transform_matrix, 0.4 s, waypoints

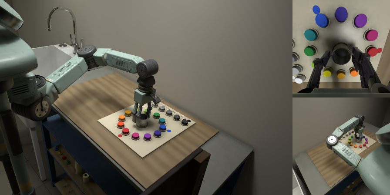R 607 -263 58, -1 0 -100, -100 0 1, 63. Base. Camera -28 -850 678, 64 58 -51, 71 -70 9
matrix: -0.001 -1.000 -0.006 0.607 -1.000 0.001 -0.002 -0.263 0.002 0.006 -1.000 0.058; gripper: 0.063
base: 0.000 0.000 0.000

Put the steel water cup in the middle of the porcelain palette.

matrix: 0.007 -1.000 -0.001 0.607 -1.000 -0.007 -0.004 -0.263 0.004 0.001 -1.000 0.108; gripper: 0.073
